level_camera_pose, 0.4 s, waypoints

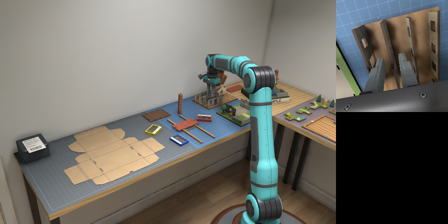R 294 872 1887, 0 100 0, -61 0 79, 24. Base. Camera 942, 1 47 88, 100 -3 0
R573718722500600500439500579024 B500500500

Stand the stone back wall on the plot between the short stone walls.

R573721722500600500439500579024
